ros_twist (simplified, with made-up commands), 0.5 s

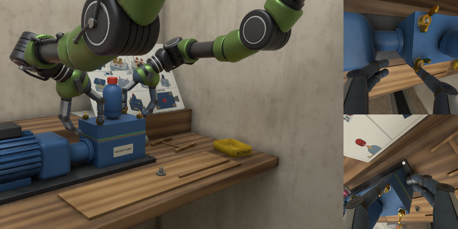R 707 -112 154, 13 28 -95, -40 -86 -31, 53, tips 0 -38 146, 12 33 146, -12 33 147. L 620 117 151, -4 -31 -95, -9 -95 31, 55, tips 0 39 146, 12 -33 147, -12 -33 147. Base. Camera -200 574 375, 71 -67 -21, -68 -73 3

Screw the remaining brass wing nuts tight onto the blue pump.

right_twist: {linear: {x: 0.018, y: 0.031, z: 0.048}, angular: {x: 0.00, y: 0.00, z: 0.00}}
right_gripper: {position: 0.022}
right_thumb: {thumb_x: 0.000, thumb_y: 0.009, thumb_z: -0.003}
right_index: {index_x: 0.000, index_y: -0.017, index_z: -0.003}
right_middle: {middle_x: 0.000, middle_y: -0.018, middle_z: -0.003}
left_twist: {linear: {x: -0.026, y: -0.030, z: 0.049}, angular: {x: 0.00, y: 0.00, z: 0.00}}
left_gripper: {position: 0.035}
left_thumb: {thumb_x: 0.000, thumb_y: -0.001, thumb_z: 0.000}
left_index: {index_x: 0.000, index_y: 0.000, index_z: 0.000}
left_middle: {middle_x: 0.000, middle_y: 0.000, middle_z: 0.000}
cmd_vel: {linear: {x: 0.000, y: 0.000}, angular: {z: 0.000}}
